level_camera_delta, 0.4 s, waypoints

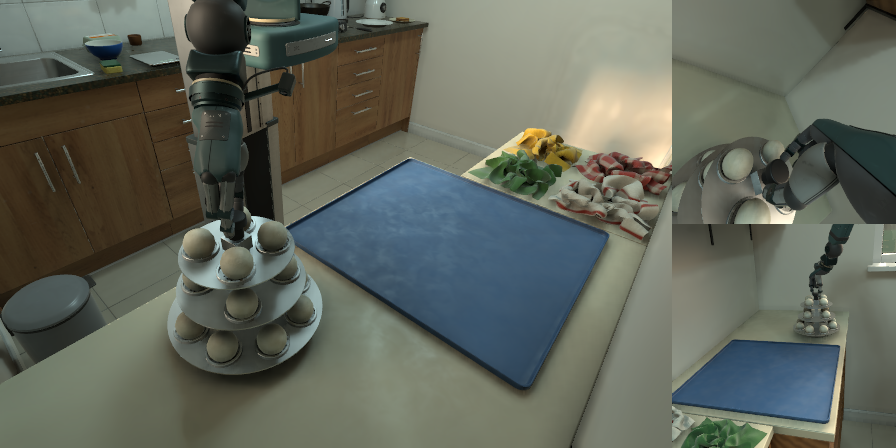R -128 291 413, 0 100 0, 1 0 -100, 23, tips 16 21 124, 15 74 125, 7 44 74. Base. Camera 494, 2 59 81, 100 -3 0

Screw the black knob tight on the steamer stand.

R499472527500500500523t500484500i500515500m500500500 B500500500
